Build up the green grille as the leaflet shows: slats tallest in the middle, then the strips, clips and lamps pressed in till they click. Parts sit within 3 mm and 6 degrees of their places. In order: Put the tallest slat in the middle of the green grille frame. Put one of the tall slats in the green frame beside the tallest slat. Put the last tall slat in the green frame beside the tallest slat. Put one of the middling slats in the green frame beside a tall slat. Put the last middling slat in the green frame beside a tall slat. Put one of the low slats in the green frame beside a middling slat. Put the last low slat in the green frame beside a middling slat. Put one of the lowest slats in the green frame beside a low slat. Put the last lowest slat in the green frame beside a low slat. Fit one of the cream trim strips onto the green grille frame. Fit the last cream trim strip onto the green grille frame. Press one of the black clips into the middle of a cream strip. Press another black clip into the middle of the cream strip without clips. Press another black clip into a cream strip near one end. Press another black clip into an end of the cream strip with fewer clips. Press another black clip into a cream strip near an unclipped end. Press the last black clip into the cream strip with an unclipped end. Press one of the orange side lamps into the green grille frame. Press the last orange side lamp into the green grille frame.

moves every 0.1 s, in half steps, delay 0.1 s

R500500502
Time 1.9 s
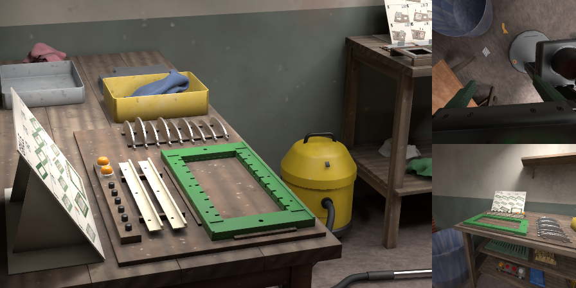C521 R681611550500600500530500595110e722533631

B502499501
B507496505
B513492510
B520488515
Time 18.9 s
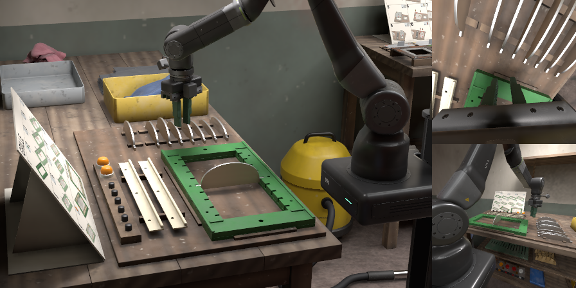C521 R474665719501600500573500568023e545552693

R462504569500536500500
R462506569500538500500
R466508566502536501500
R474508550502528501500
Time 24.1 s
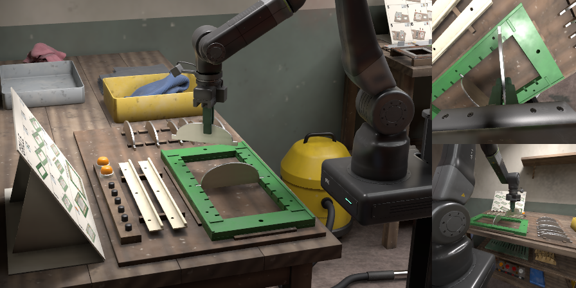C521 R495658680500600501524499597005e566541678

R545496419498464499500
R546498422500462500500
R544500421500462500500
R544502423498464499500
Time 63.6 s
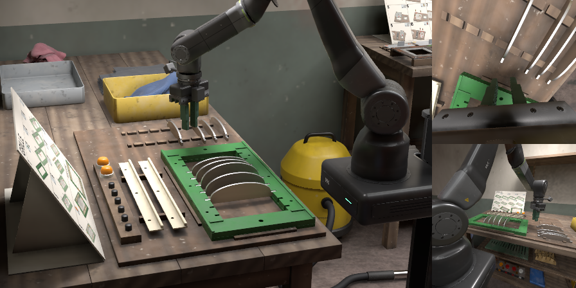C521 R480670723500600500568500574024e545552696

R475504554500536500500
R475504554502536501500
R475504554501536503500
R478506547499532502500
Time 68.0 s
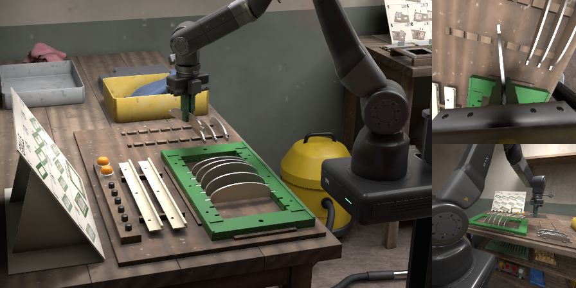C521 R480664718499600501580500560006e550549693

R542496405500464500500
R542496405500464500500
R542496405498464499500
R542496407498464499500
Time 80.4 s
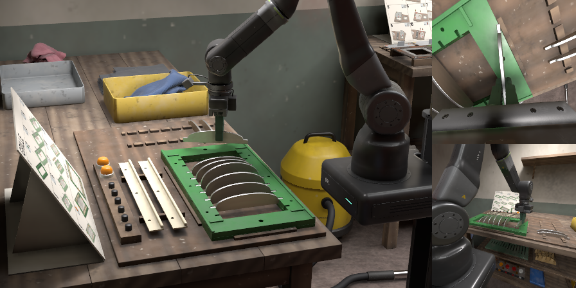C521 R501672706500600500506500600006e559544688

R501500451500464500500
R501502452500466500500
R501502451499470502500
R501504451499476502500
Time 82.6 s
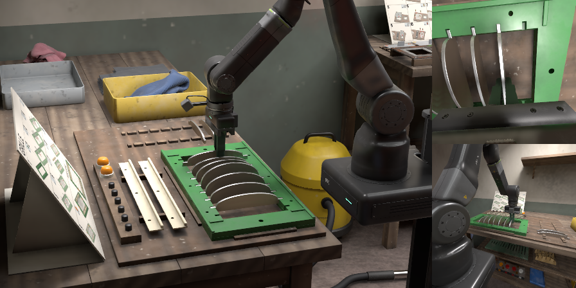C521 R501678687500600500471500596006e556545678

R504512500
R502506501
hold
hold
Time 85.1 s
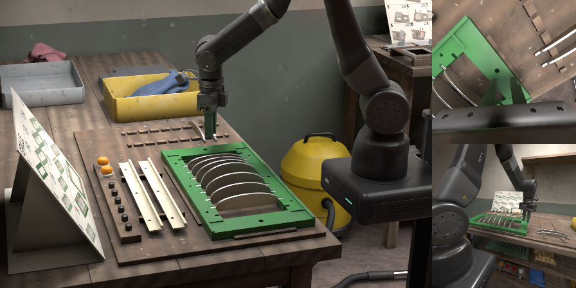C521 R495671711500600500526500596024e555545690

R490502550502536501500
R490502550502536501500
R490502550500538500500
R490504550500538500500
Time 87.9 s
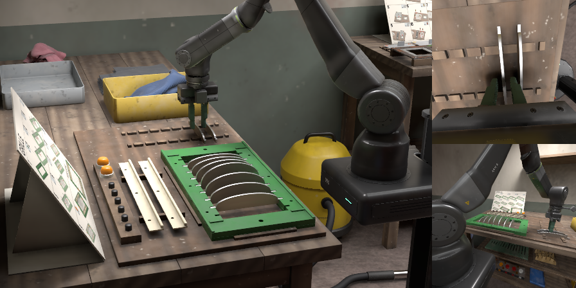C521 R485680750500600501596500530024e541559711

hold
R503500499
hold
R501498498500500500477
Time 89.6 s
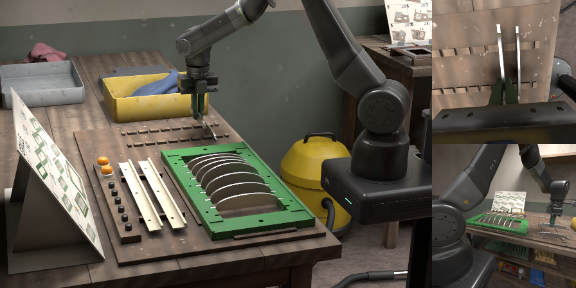C521 R485671750500600500596500530006e546554709

R525476421500476500500
R530484404500470500500
R531490396500466500500
R530494393498464499500
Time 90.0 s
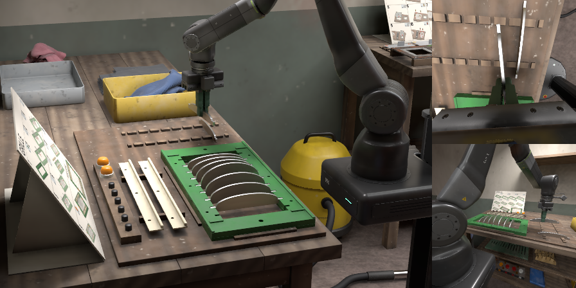C521 R490665734499600500589500546006e553548700

R531496396498464499500
R531496396500464500500
R532496394500464500500
R532496394498464499500
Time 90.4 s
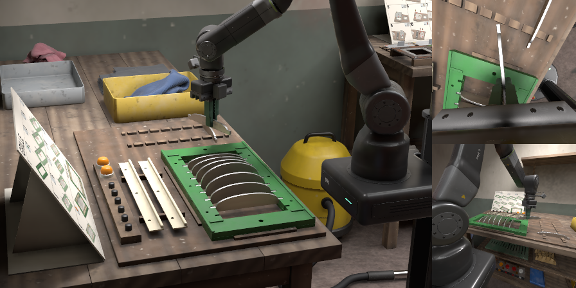C521 R496664714500600500575500566006e561543689

R531496396498464499500
R529498395498464499500
R529496395498464499500
R531496396500466500500
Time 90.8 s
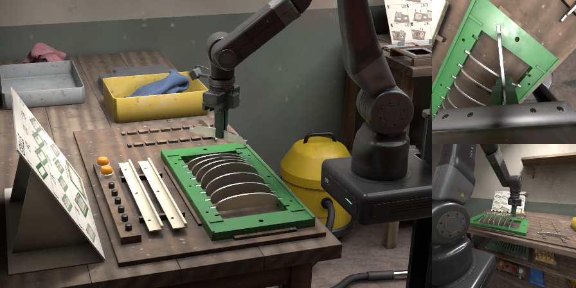C521 R502664690500600500554500584006e568540680

R531496396500466500500
R529496395498464499500
R529498395498464499500
R529498395498464499500
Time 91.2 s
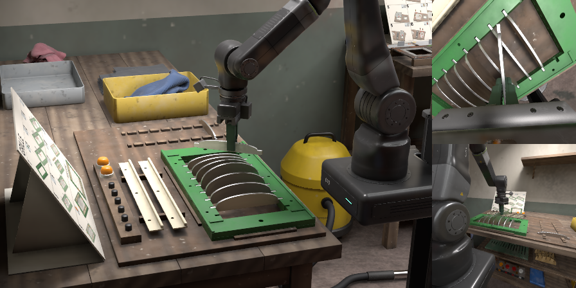C521 R510663664500600501526499597006e574538672

R529496395498464499500
R529498395498464499500
R529500395498464499500
R528502397498466499500
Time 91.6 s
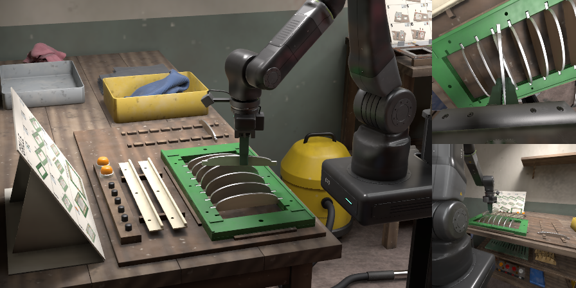C521 R516663640500600501498499600006e577539664

R526506407498468499500
R521514420497474501500
R515528443497482501500
R507542473
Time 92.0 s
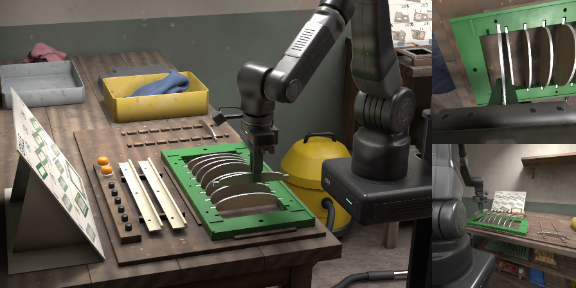C521 R522665620500600500474500597006e578541655

R501548494
R500542500
R499528502500500500500
R501512503
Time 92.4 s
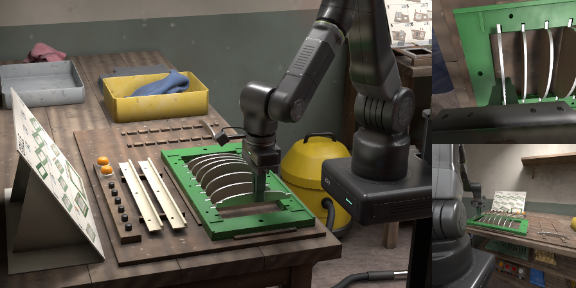C521 R523675616500600500471500596006e573545648

hold
hold
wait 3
R500498504
hold
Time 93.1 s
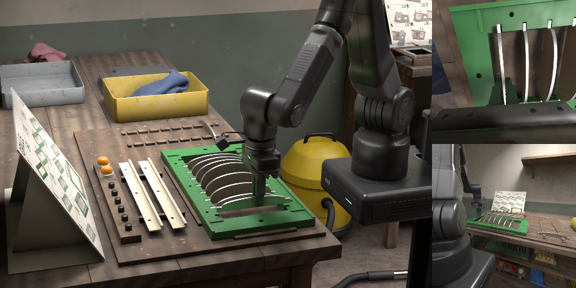C521 R523676616500600500470500596006e572545647

hold
hold
R499506502
R499514502
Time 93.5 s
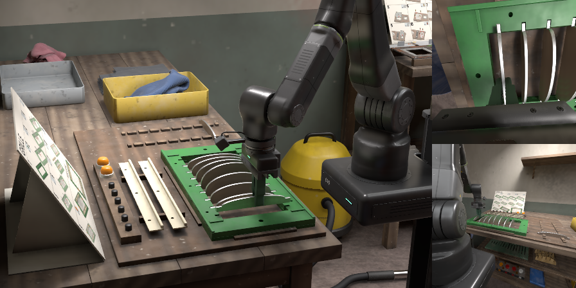C521 R523676616500600500470500596006e572545647

R500516500
R502514501
R501514503
R501512503
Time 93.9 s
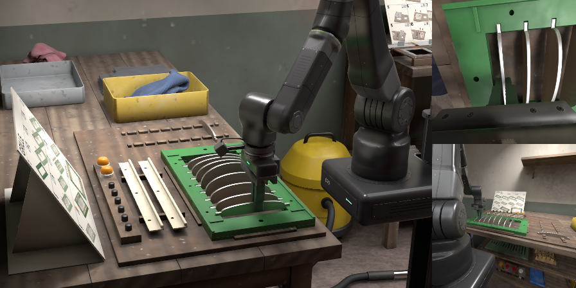C521 R523680616500600500471500596006e570547645

hold
R502500501
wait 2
R501500503500500500510
R501500503500500500507
hold
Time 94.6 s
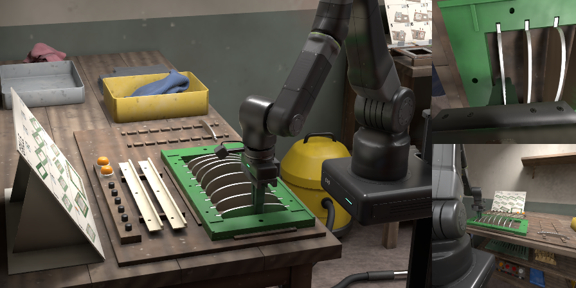C521 R523682616500600500471500596006e569548644

hold
R500492500
R500480500
R501468503500500500511
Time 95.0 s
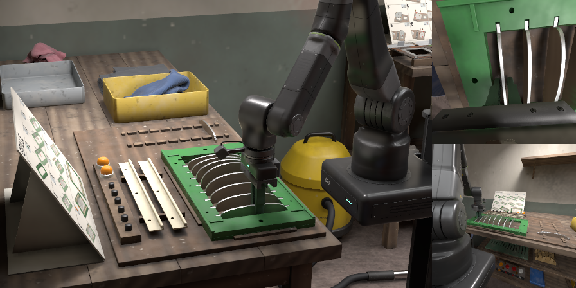C521 R522681616500600500471500596013e569548644

R503456503
R501446503
R500444504
R497454523500506500500
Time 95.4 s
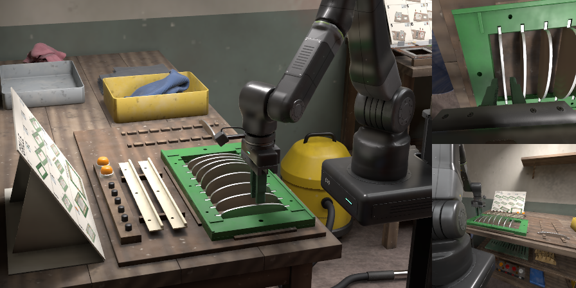C521 R523672616500600500471500596023e574544649

R491470553500516500500
R483484580500526500500
R480494598500532500500
R480500604500534500500
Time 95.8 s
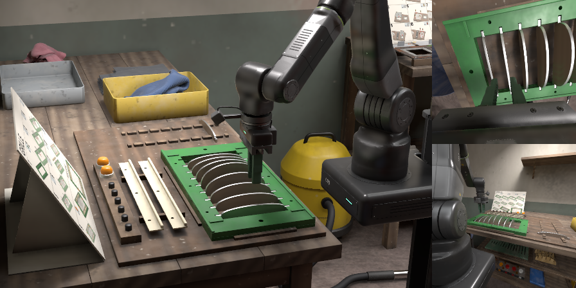C521 R520665627500600500482500598024e577540658

R479502606500534500500
R479502606502534501500
R479504606502534501500
R479506606502534501500
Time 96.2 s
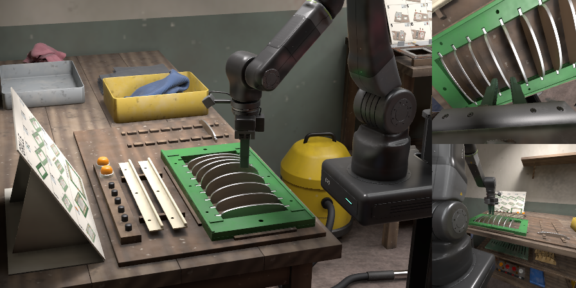C521 R515665650500600499508501600024e576538667

R479504606502534501500
R477504605502534501500
R477504605502534501500
R477504605502534501500
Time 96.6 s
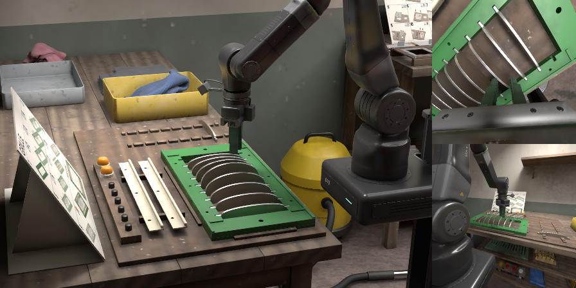C521 R510666673500600499534501594024e572539675

R479504606502534501500
R479506606502534501500
R477506605502534501500
R477504605500534500500
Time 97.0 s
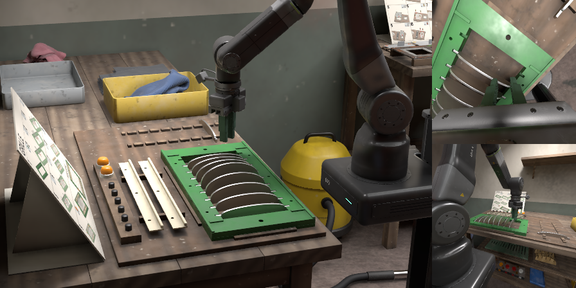C521 R505667697500600499557501582024e566540683

R477504605502534501500
R479504606503534499500
R479504606502534501500
R478506604502534501500
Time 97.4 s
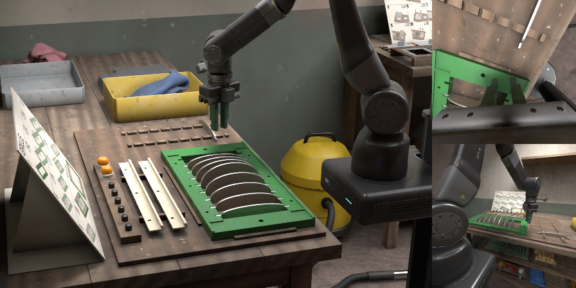C521 R500668720500600499577500564024e559544694

R479508600502534501500
R482512594502530501500
R484514584500528500500
R487518566500524500500
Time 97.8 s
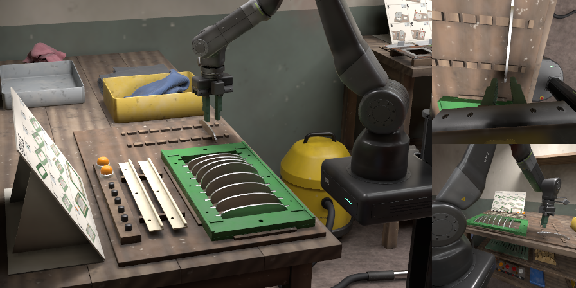C521 R496671743500600500590500543024e552549705

R494522541502516501500
R497518518502510501500
hold
R502500501
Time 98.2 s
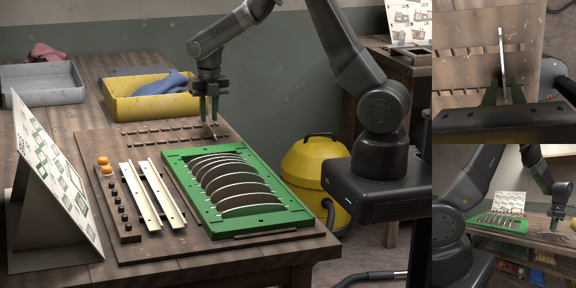C521 R493675753500600499595500531024e547554712

hold
hold
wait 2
R502498494
hold
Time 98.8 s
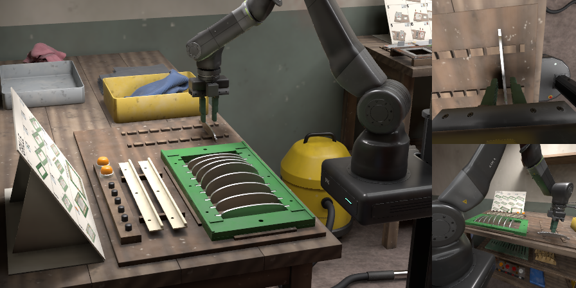C521 R493675754500600500596500530024e547554712

hold
hold
R503510499
R501524498
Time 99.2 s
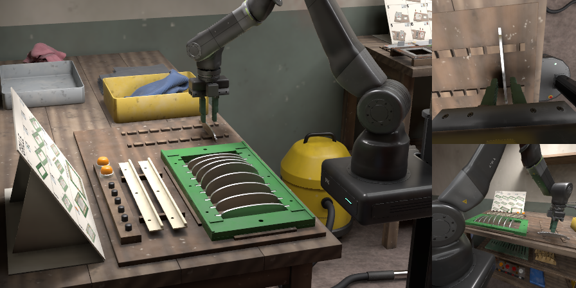C521 R493676753500600500596500530024e547554711

R501534498
R503534497
R503522497
R503508499
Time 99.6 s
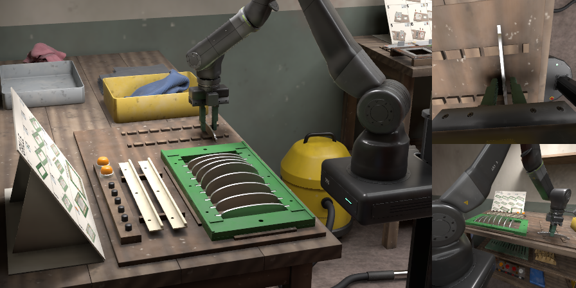C521 R493683753500600500596500530024e544557713

hold
hold
R501498498500500500477
hold
hold
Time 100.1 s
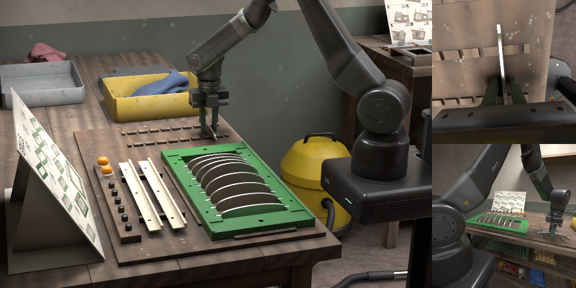C521 R493683753500600500596500530024e543557713

hold
hold
hold
R503492499
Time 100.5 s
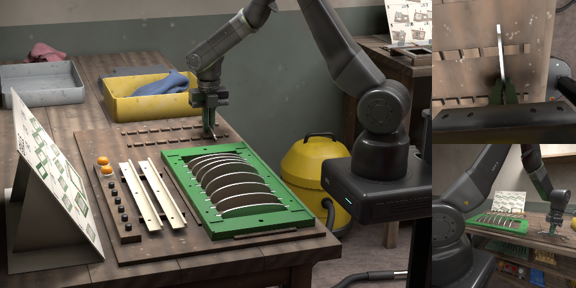C521 R493683753500600500596500530006e543557713

R503482499
R504474491
R504470476
R505474463502496501500
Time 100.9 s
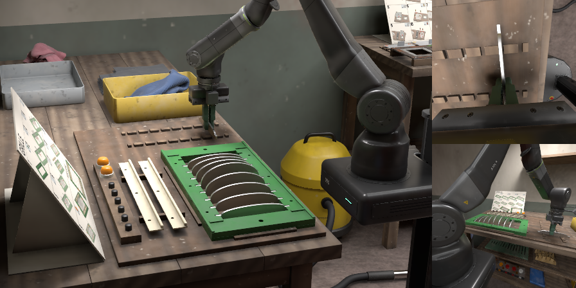C521 R493680752500600500596500530006e545556712

R505482458500488500500
R506488461500478500500
R505492463500468500500
R505492463500464500500
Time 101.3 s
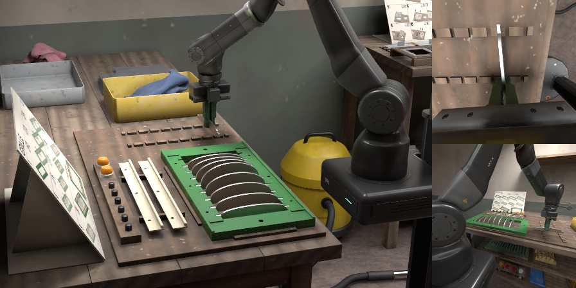C521 R494676744500600500592500539006e548552707

R505494463500464500500
R505494463500466500500
R505494463500464500500
R505494463500464500500
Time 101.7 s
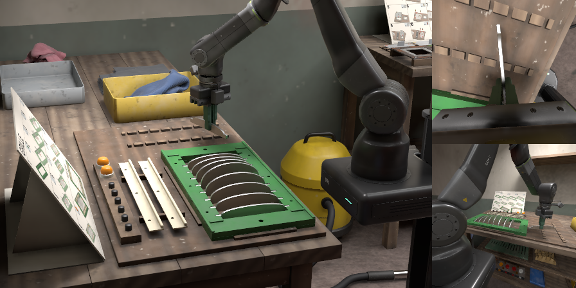C521 R495675736500600500578500562006e550550702

R505496463500464500500
R505496463500464500500
R505496463500464500500
R507496464500464500500
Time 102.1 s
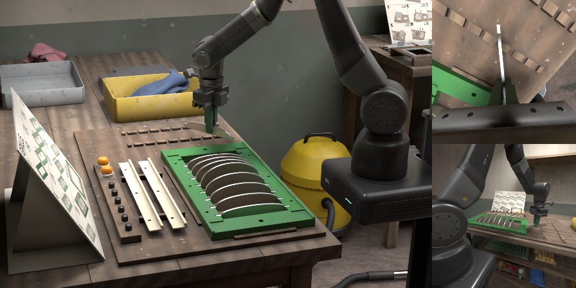C521 R495675729500600500560500580006e551548698

R505496463500464500500
R504496465500466500500
R505498463498466499500
R505498463497464501500
